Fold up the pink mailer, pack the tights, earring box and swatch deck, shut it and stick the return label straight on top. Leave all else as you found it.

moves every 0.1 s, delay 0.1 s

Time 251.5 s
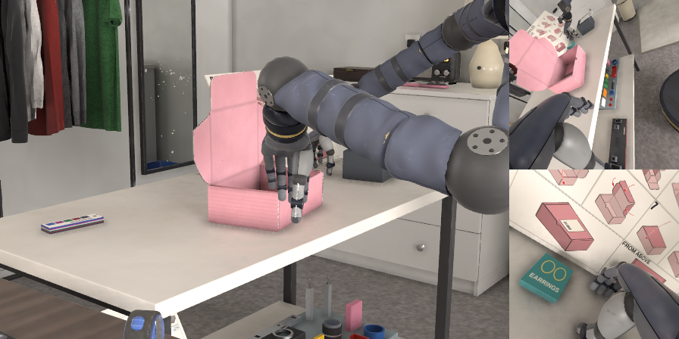C511 R547594729500600500430500572053t515510625i521578625m504579625r487580622l472576609e626503682 L523566522500600500491500400096t515512623i521394624m504394626r487394622l472396602e570535442

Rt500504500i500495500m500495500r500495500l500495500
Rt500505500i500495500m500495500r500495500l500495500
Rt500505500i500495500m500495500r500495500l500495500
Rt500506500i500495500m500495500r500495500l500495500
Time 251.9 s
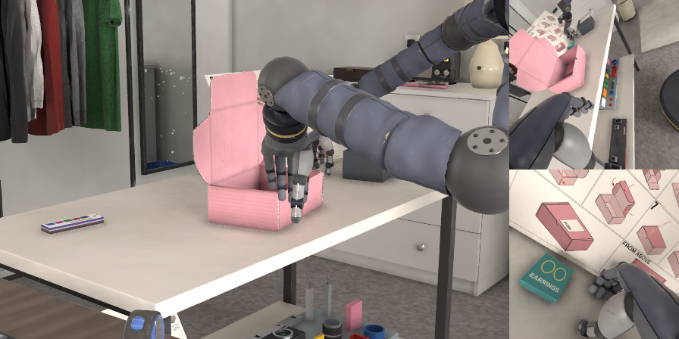C511 R547594729500600500430500572042t515515625i521572625m504573625r487574622l472569609e626503682 L523566522500600500491500400096t515512623i521394624m504394626r487394622l472396602e570535442

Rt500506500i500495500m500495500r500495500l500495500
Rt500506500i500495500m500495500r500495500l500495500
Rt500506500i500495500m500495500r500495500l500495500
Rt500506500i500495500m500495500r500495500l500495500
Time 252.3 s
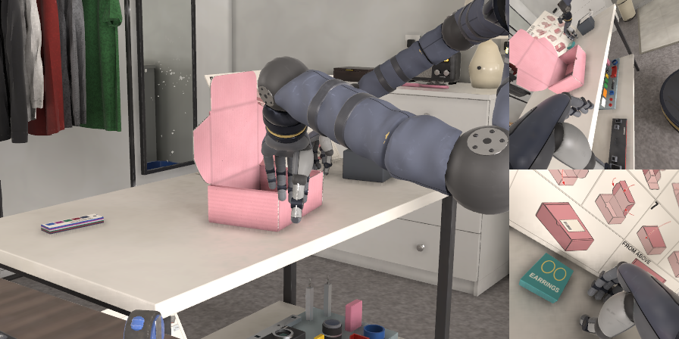C511 R547594729500600500430500572029t515522625i521566625m504567625r487568622l472563609e626503682 L523566522500600500491500400096t515512623i521394624m504394626r487394622l472396602e570535442

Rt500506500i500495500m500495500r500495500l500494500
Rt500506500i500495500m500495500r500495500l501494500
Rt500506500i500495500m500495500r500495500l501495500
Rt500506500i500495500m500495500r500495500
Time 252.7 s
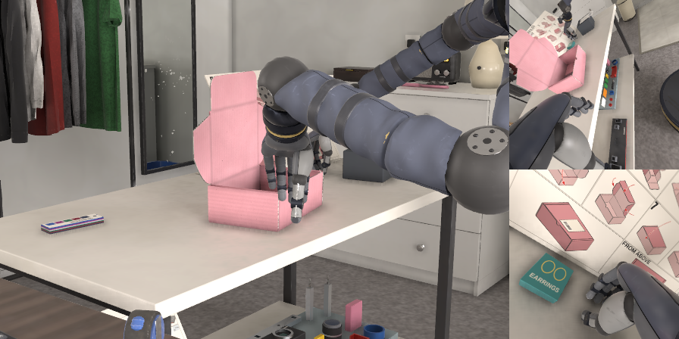C511 R547594729500600500430500572018t515528625i521560626m504561625r487562622l472557609e626503682 L523566522500600500491500400096t515512623i521394624m504394626r487394622l472396602e570535442

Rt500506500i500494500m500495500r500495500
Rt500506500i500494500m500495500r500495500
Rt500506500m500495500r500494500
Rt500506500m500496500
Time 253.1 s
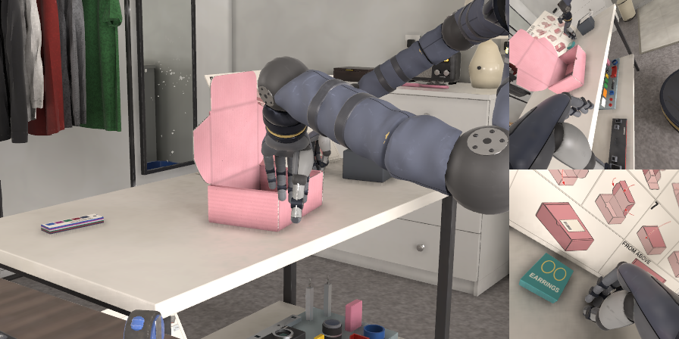C511 R547594729500600500430500572002t515536625i521553626m504554625r487556622l473553609e626503682 L523566522500600500491500400096t515512623i521394624m504394626r487394622l472396602e570535442

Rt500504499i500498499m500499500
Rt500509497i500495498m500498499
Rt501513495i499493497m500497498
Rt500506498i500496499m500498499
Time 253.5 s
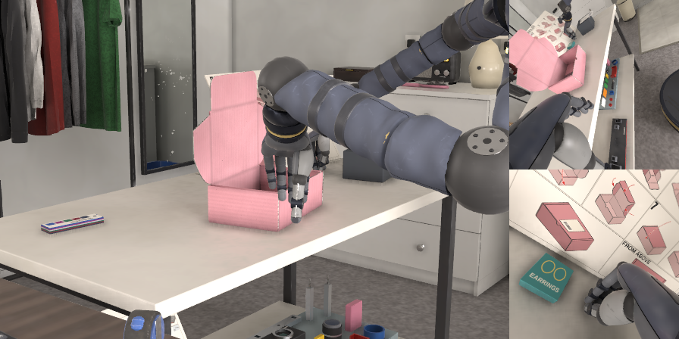C511 R547594729500600500430500572000t515541624i521551626m504551625r487551622l473553609e626503682 L523566522500600500491500400096t515512623i521394624m504394626r487394622l472396602e570535442

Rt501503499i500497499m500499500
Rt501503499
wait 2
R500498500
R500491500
